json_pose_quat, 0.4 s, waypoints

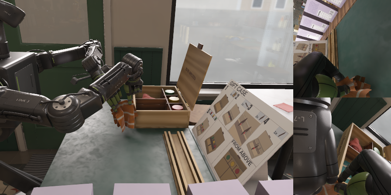R 531 -4 958, 1 2 -100, 8 100 2, 0, tips 14 37 125, 17 51 125, 6 45 63, -10 43 56, -22 42 51. L 465 -23 927, 40 12 -91, -36 93 -3, 0, tips 15 -39 125, 16 -53 126, 7 -45 63, -11 -43 56, -22 -41 51. Base. Camera 523 -899 1347, 8 92 -38, 100 -7 4
{"right": {"position": [0.531, -0.004, 0.958], "rotation": [0.006, 0.039, 0.999, 0.010], "gripper": 0.000, "thumb": [0.014, 0.037, 0.125], "index": [0.017, 0.051, 0.125], "middle": [0.006, 0.045, 0.063], "ring": [-0.010, 0.043, 0.056], "little": [-0.022, 0.042, 0.051]}, "left": {"position": [0.465, -0.023, 0.927], "rotation": [0.211, -0.185, 0.960, 0.024], "gripper": 0.000, "thumb": [0.015, -0.039, 0.125], "index": [0.016, -0.053, 0.126], "middle": [0.007, -0.045, 0.063], "ring": [-0.011, -0.043, 0.056], "little": [-0.022, -0.041, 0.051]}, "base": [0.000, 0.000, 0.000]}

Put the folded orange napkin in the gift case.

{"right": {"position": [0.530, -0.023, 0.963], "rotation": [0.016, 0.021, 0.999, 0.028], "thumb": [0.017, 0.059, 0.117], "index": [0.020, 0.033, 0.118], "middle": [0.007, 0.045, 0.062], "little": [-0.021, 0.041, 0.052]}, "left": {"position": [0.453, -0.022, 0.964], "rotation": [0.142, -0.054, 0.988, -0.020], "thumb": [0.017, -0.060, 0.117], "index": [0.021, -0.031, 0.117], "middle": [0.007, -0.045, 0.062], "ring": [-0.011, -0.044, 0.055], "little": [-0.021, -0.041, 0.051]}}
